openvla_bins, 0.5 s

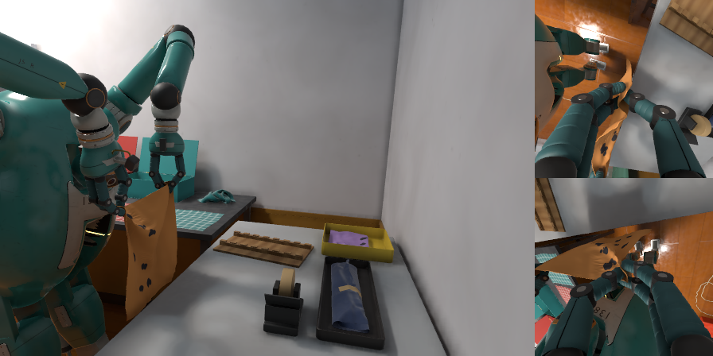R -310 58 709, 1 86 52, -33 49 -81, 0, tips 0 -7 146, 12 5 148, -12 0 146. L -266 24 918, -4 98 21, 100 4 2, 0, tips 0 5 146, 12 -5 147, -12 -5 148. Base. Camera 420, 5 -99 -17

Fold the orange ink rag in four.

158 148 126 128 128 128 1 128 128 128 128 128 128 128 128 128 157 148 127 128 128 128 0 128 128 128 128 128 128 128 128 128 128 128 128
